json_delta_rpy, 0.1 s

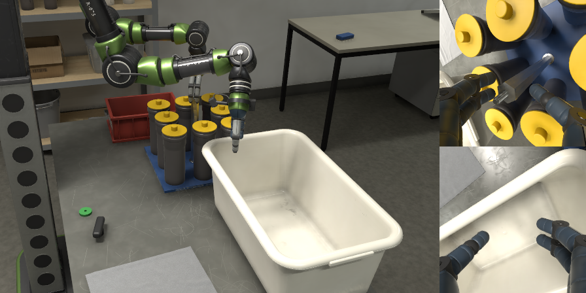R 477 -481 333, -1 1 -100, 43 90 0, 61, tips 0 -39 145, 12 39 147, -12 38 146. L 489 -59 273, -21 -45 -87, 37 78 -50, 43, tips 0 31 145, 12 -30 146, -12 -30 146. Base. Camera -24 -1627 1038, 32 80 -50, 94 -35 4

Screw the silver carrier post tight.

{"right": {"grip": 0.49}, "left": {"position": {"x": -1.1, "y": -0.4, "z": 0.0}, "rotation": {"roll": 0.0, "pitch": 0.0, "yaw": 12.5}, "grip": 0.35}}
